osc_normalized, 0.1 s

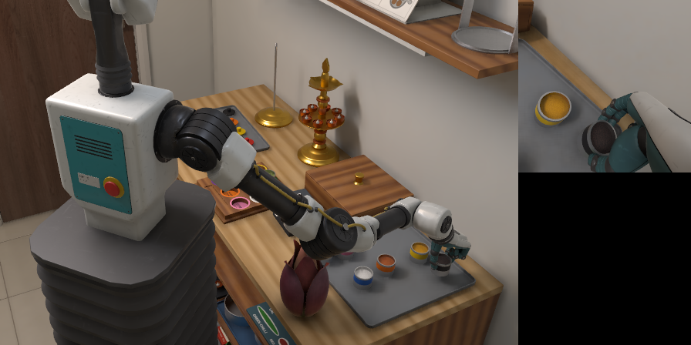R 421 -667 857, 0 0 -100, 85 -53 0, 43, tips 15 17 124, 24 75 125, 7 74 125, -10 40 61, -21 40 55. Base. Camera -862 -652 1924, 77 31 -56, 38 -92 2

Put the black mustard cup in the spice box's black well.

[0.056, 0.032, 0.098, -0.001, -0.001, -0.080, 0.42, 0.000, 0.000, 0.000, 0.000, 0.000, 0.000, 0.000, 0.000, 0.000, 0.000, 0.000, 0.000, -0.002, 0.001, -0.008, 0.000, 0.000, 0.000]
